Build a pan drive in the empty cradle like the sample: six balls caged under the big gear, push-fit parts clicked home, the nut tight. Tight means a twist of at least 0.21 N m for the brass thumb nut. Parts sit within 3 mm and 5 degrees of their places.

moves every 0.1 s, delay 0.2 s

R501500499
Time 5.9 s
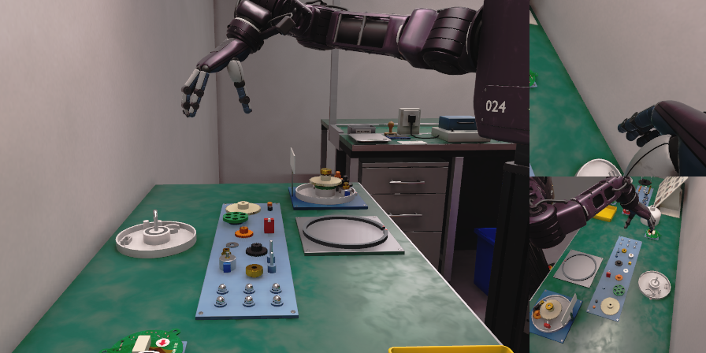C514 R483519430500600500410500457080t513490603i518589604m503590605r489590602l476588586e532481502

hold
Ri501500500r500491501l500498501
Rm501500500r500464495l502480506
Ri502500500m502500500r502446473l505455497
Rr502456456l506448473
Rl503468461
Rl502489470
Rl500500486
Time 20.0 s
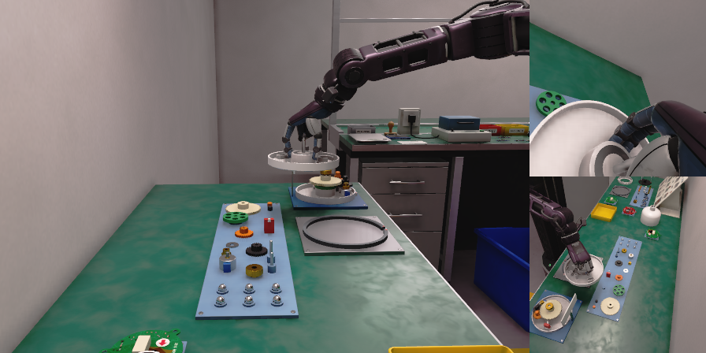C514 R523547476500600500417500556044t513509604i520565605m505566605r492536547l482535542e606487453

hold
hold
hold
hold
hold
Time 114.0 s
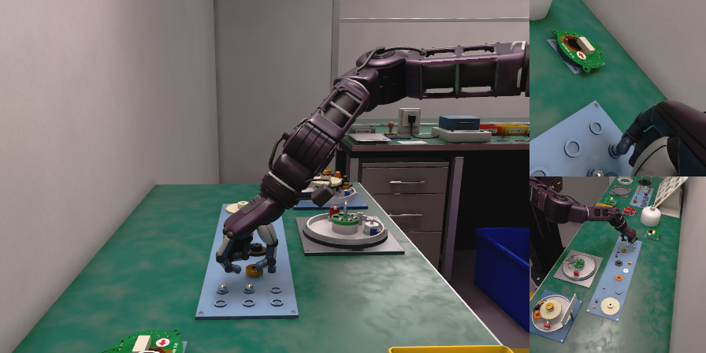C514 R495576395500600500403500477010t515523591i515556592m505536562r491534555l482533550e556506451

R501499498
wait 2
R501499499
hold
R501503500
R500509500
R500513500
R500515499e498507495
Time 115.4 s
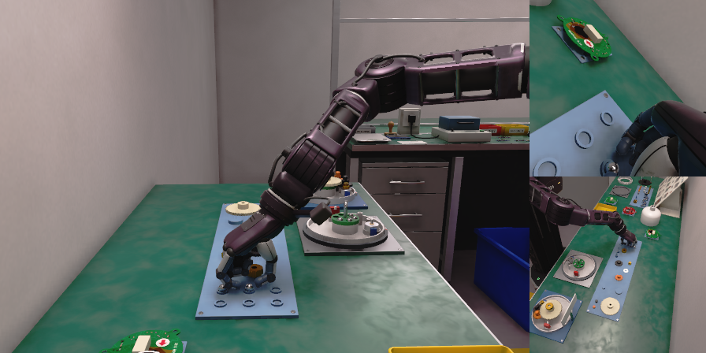C514 R495582395500600500403500477010t515523591i515556592m505536562r491534555l482533550e555510449

hold
Rt500505500i500495500
hold
Ri500495500
Ri501495500
Ri501495500
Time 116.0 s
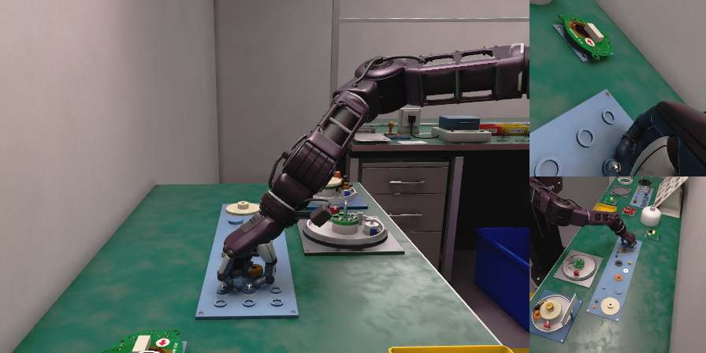C514 R495583395500600500403500477004t515527591i515552592m505536562r491534555l482533550e555510449

Rt500496500i501495500
Rt500498499i500498499
Rt500502498i500498498m500500499r500500499l501500499
Rt500506498i500496498m501500497r500500497l501500498
hold
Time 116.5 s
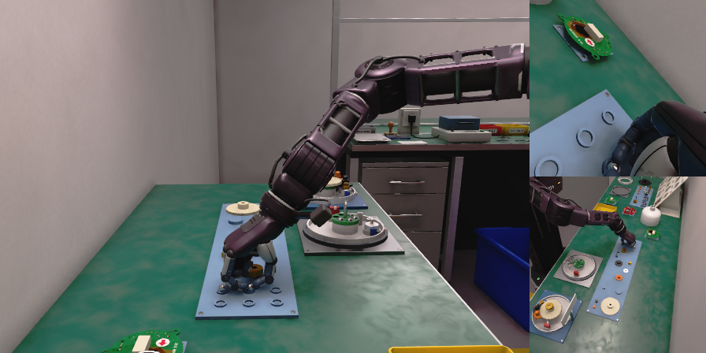C514 R495583395500600500403500477003t515526591i516547592m505536562r491534555l482533550e555510449

Ri501496498m500500497l500500498
Ri501495497m500500497r500500498l500500498
Rr500500498
Rm500500497r500500498l501500498
hold
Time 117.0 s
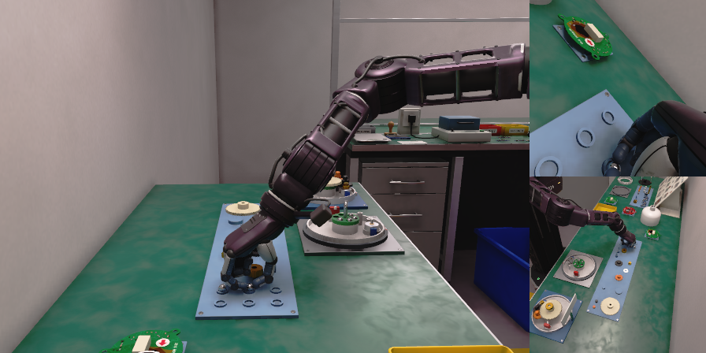C514 R495583395500600500403500477002t515527591i516547592m505536558r491534552l482533547e555510449

R501498499r500501498l500501498
R501491499500499500500m500501499
R502481500500498501500
R505469505500497501500
R509460512501495500500
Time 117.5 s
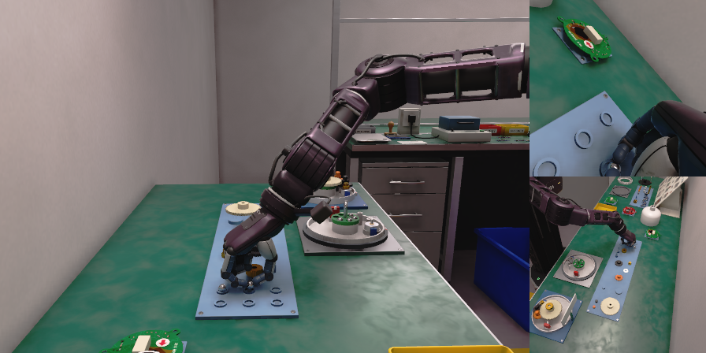C514 R495581395500600500403500476002t515527591i515547592m505537555r492534549l482534545e555510450

R516458520500494500500r500501499l500501499e516467527
R521460528500493500500e523468533
R526467535500493499500
R529472539500493499500
R531478541500493500500
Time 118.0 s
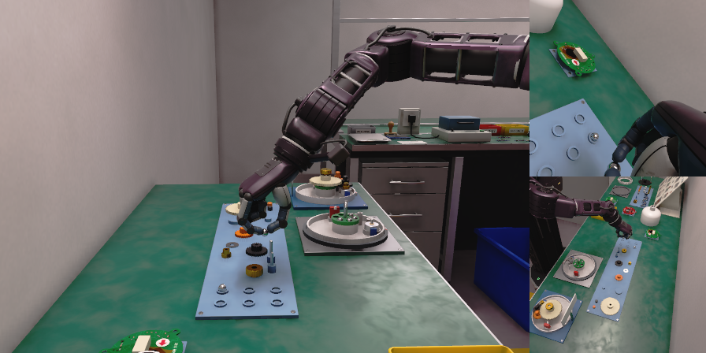C514 R502562405499600500405499467003t515527591i515547592m505537555r492535548l482535544e562497461

R532483542501493500500
R533487543501493499500
R533490545500493499500e549498532
R533494546500493499500e551502529
R533497545500493500500e552508525
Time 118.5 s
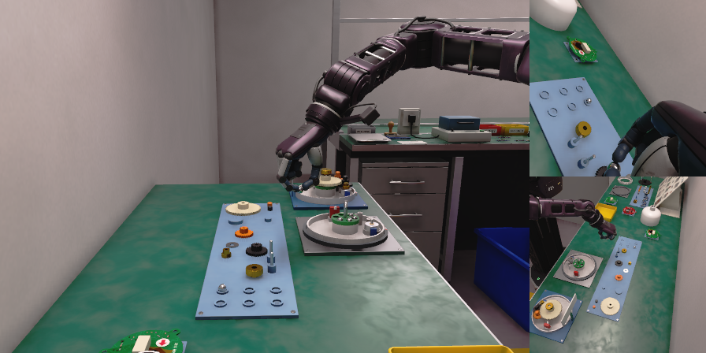C514 R517552426499600500410500456003t515527591i515547592m505537555r492535548l482535544e582491480

R533501545500493500500e552513521
R533504544500493499500
R531513542501493499500
R527522536501493499500
R516534523
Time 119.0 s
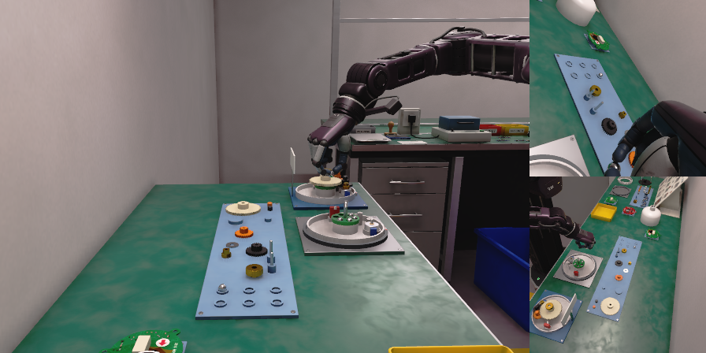C514 R534552449499600499416499446003t515527591i515547592m505537555r492535548l482535544e608495492

R506541509
R500538500501499500500
R499528498
R500514499
hold
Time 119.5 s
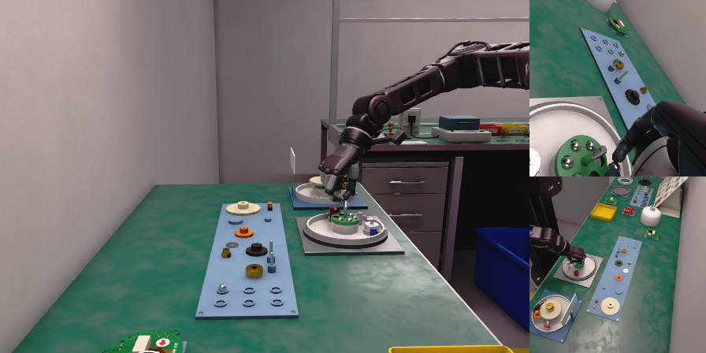C514 R539570457500600500419500441003t515527591i515547592m505537555r492535548l482535544e616502494

R501500499
hold
hold
R500502498
R501504498499501500500
R501506499
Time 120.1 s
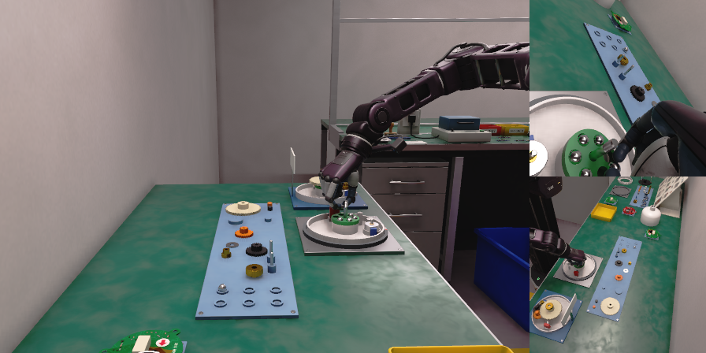C514 R540572457500600500419500441003t515527591i515547592m505537555r492535548l482535544e615502493

R501507499
R500506499
R500503499
R500501499
hold
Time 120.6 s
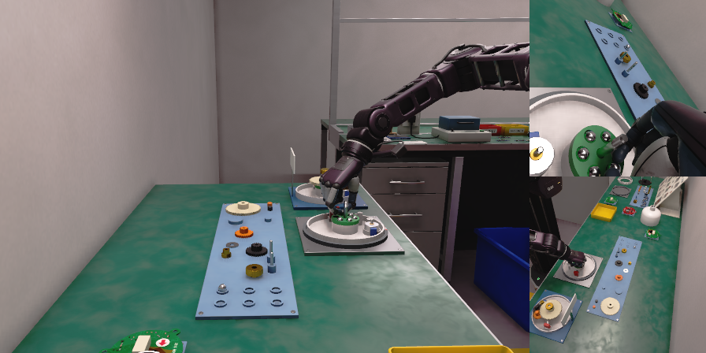C514 R540575457500600499419500442003t515527591i515547592m505537555r492535548l482535544e614503493

hold
hold
Rt500503499i500498499
Rt500499500i500499500
Rt500498500i500502500
Rt500495500i500505500
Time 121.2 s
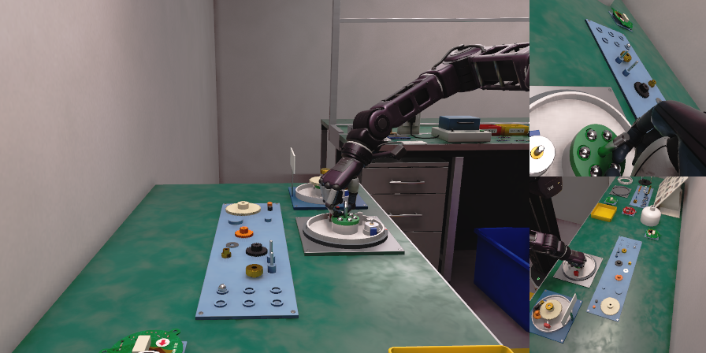C514 R540575457500600499419500442003t514527591i515547592m505537555r492535548l482535544e614503493

Rt500498500i499507500m500500502r500500502l500500501
Rt500501500i499505500m500499504r500498503l500499503
Rt500502500m500500505r500499505
Rm500500505l501499504
Rm500500504r500500503
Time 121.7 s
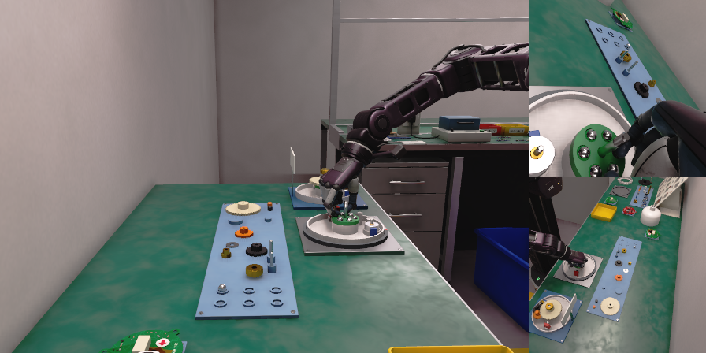C514 R540575457500600499419499442008t514525591i515553592m505537557r492534551l482534546e614503493

Rm500500502l501499502
Rm500500501r500500502l500500501
R500498499l500500501
R500490499l500500501
R499481497
R494472491
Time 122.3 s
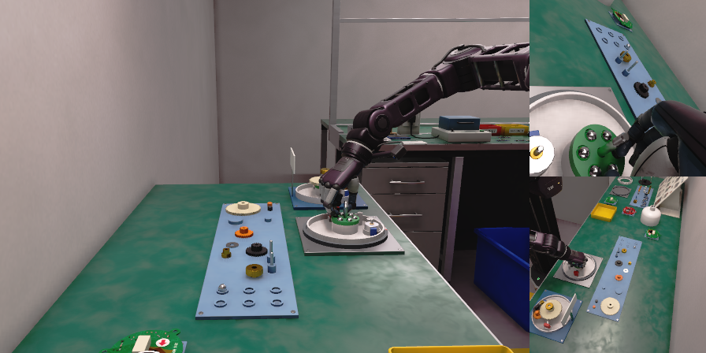C514 R540575457500600499419500442007t514525591i515554592m506537562r492534555l482533549e614503493

R487468483t500498500i500502500
R476472472
R468481463
R463490457
R462494455e447487479
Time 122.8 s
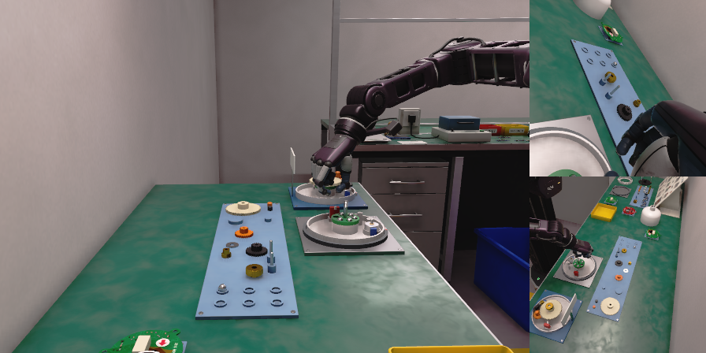C514 R533562449500600500419499442009t514524591i515555592m505537562r492534556l482533550e610500493

R463497455501500500500e448488475
R463498456
R463501456
R463503456
R464506456
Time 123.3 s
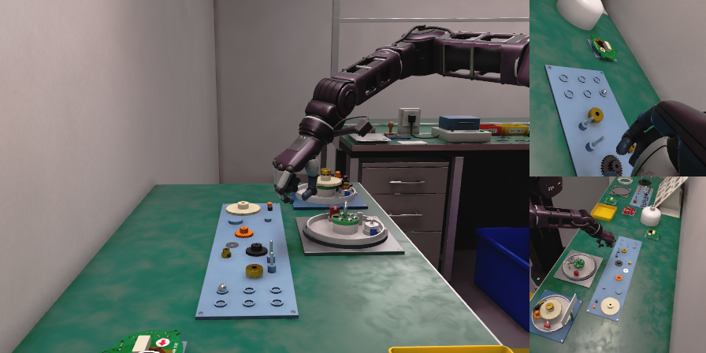C514 R514560428501600501419501442010t514524591i515556592m505537562r492534556l482533550e584495482

R463508456e461505460
R464512457
R465515459
R469520463
R473525468
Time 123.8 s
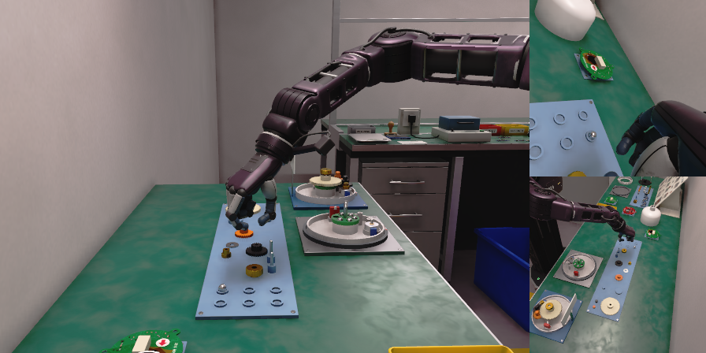C514 R495564406501600500419501442010t514524591i515556592m505537562r492534556l482533550e563497462

R482525479500499501500
R491522489
R497513498
hold
hold
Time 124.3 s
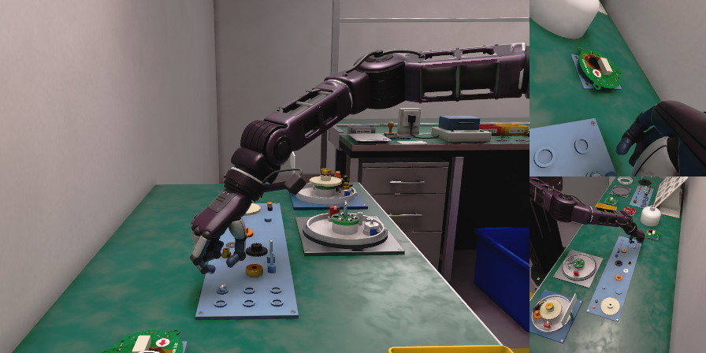C514 R485575394501600500419501441010t514524591i515556592m505537562r492534556l482533550e554508446

hold
R501505500500501500500
R501511500e499503497
R501515500
R500513500
R501510499
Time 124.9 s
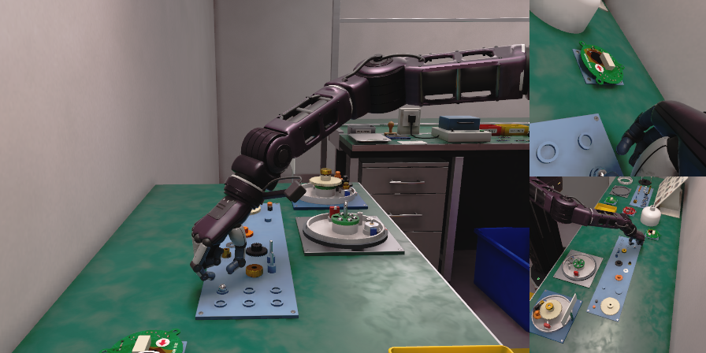C514 R485579395500600500419500442010t514524591i515556592m505537562r492534556l482533550e553510445

R501506499
hold
hold
hold
Rt500505500i500494500
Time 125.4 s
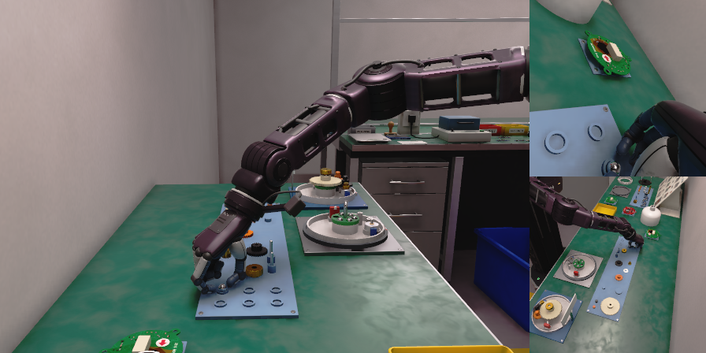C514 R485583395500600500419500442010t514524591i515556592m505537562r492534556l482533550e553512444

hold
Ri501494500
Ri501494500
Ri501494500
Rt500497500i500496500
Rt500500499i500498498r500500499
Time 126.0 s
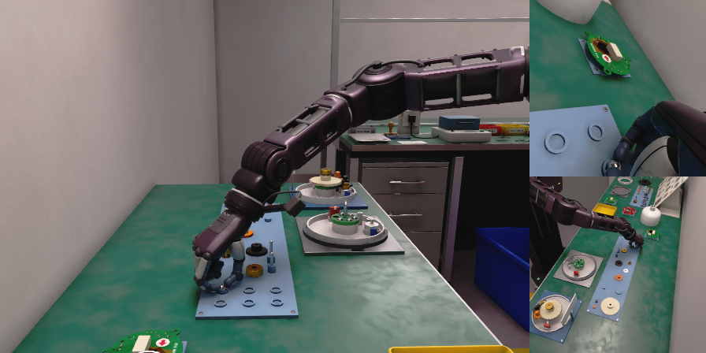C514 R485583395500600500419500442002t514528591i515548593m506537562r492534556l482533550e553512444

Rt501503497i501497497m500500497r500500497l500500498
hold
Rt501506498i501496498
Rm500500497r500500498l501500498
Ri500495498r500500498
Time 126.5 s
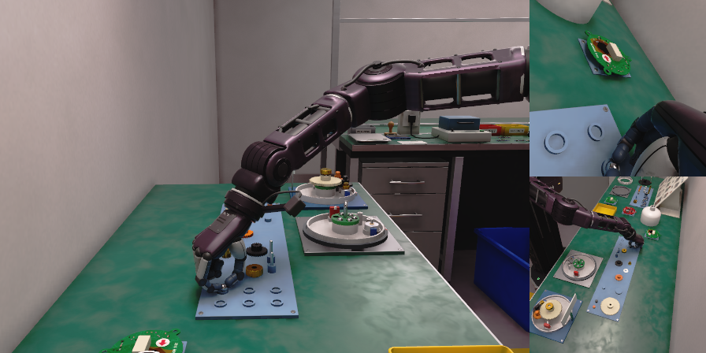C514 R485583395500600500419500442003t515526590i516546592m506537560r492534553l482533548e553512444

Rm500500497r500500498l500500498
R501499499
R502493501500499500500m500500498r500500498l500500498
R505486505500497500500
R514481515500494501500
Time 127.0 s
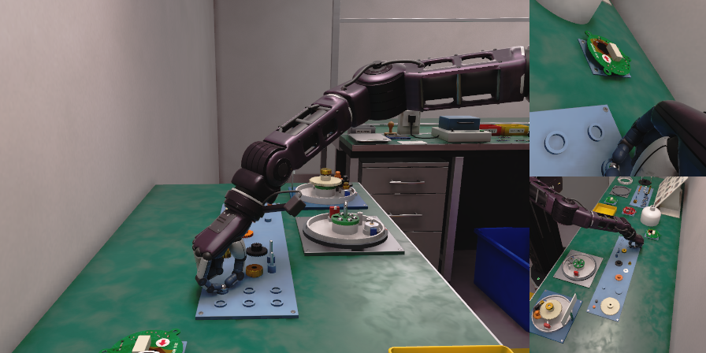C514 R485582395500600500419500442002t515527591i515547592m506537556r492534551l482533546e553512444

R524481525500491500500
R532484534500489500500r500501499l500501499
R535487538500487500500e529491545
R537491540500487500500
R538493540500487499500
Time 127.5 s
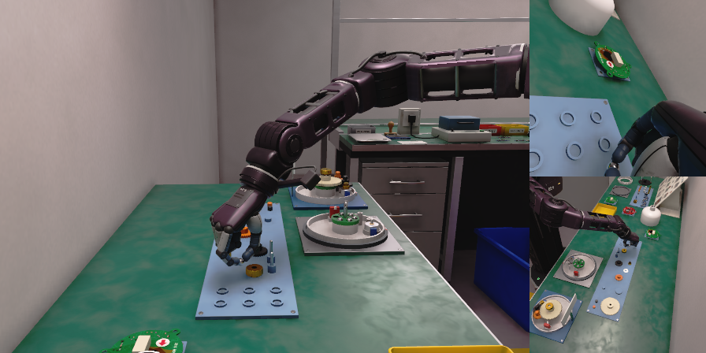C514 R493575404500600500426500433002t515527591i515547592m506537555r492534549l482533544e559508458

R538496540500487499500
R538496541500486499500
R538497541500487499500
R538497540500487499500
R538498540500487500500
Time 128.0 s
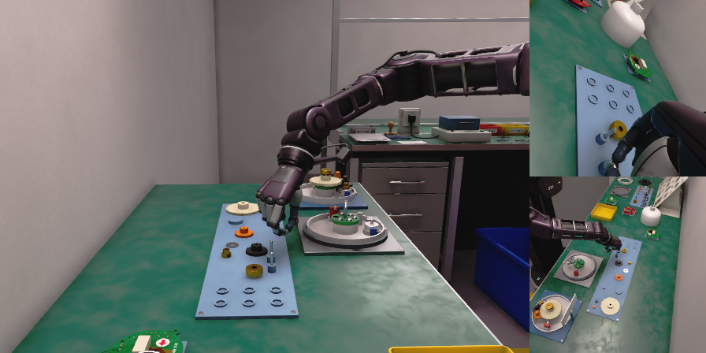C514 R513571427499600500445500416002t515527591i515547592m506537555r492535548l482534544e581508480

R538499541500487500500
R535501539500488499500e534498516
R532502535500489499500
R523503525500491499500
R516504517500494499500
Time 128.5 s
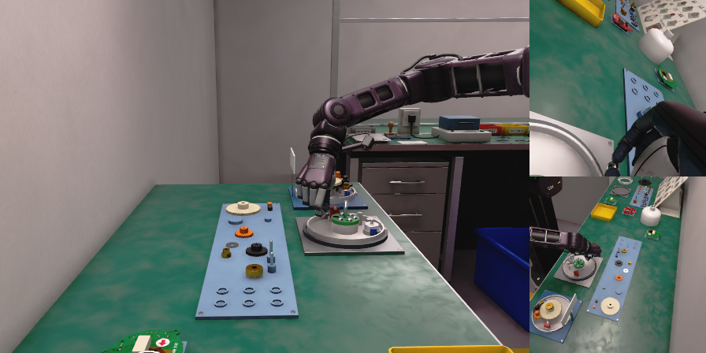C514 R530571445499600500462499407002t515527591i515547592m506537555r492535548l482534544e596509488

R508503508501497500500
R503501502501499500500
hold
hold
R500500499
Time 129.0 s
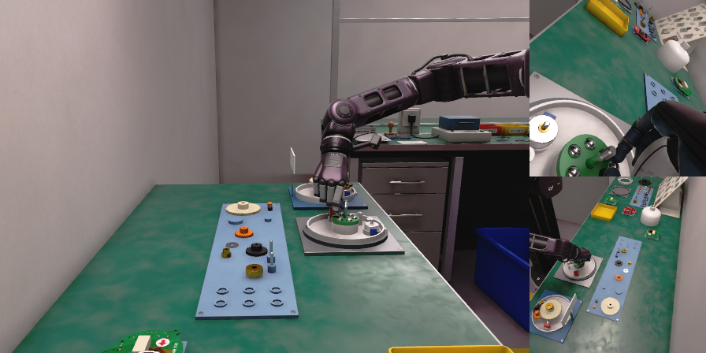C514 R537572453499600500471500404002t515527591i515547592m506537555r492535548l482534544e603509491

hold
R500501499
hold
hold
hold
R500500500
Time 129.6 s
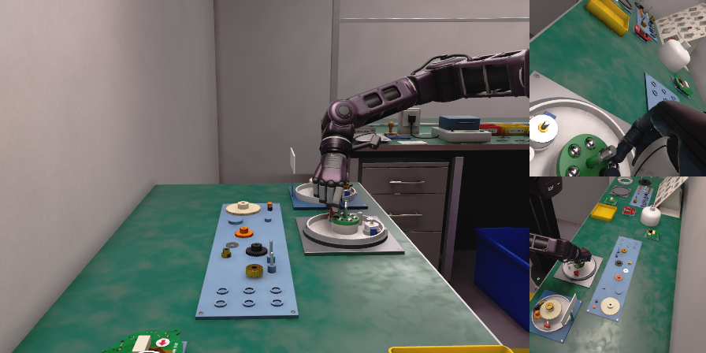C514 R537573453500600500471500404002t515527591i515547592m506537555r492535548l482534544e602509491

R500501501
R500503501
R501503500
R501503499
R501502499
R500501499
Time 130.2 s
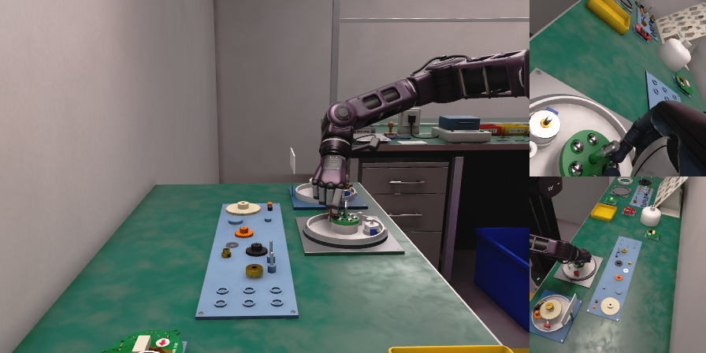C514 R537574454500600500471500404002t515527591i515547592m506537555r492535548l482534544e602510490

hold
R500500499
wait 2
Rt500502499i501497498
Rt499500500i500499500
Rt500498500i500502500
Rt500496500i499505500
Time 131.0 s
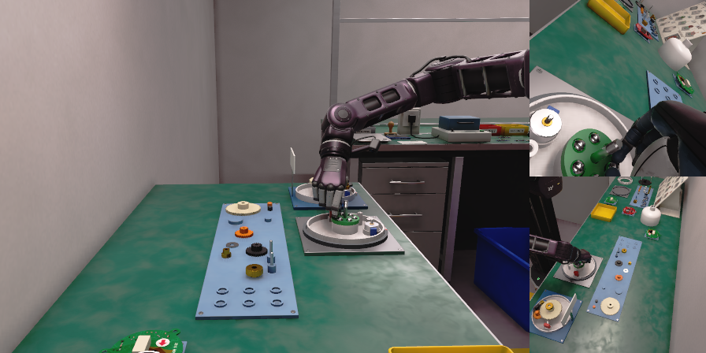C514 R537574454500600500471500404002t515527591i515547592m506537555r492535548l482534544e602510490

Rt500497500i499507500m500500502r500500502l500500501
Rt500499500m500500504l500499503
Rt500501500m500500505r500499505
Ri500501499m500500505l501498503
Rt500501500r500500504l501499502
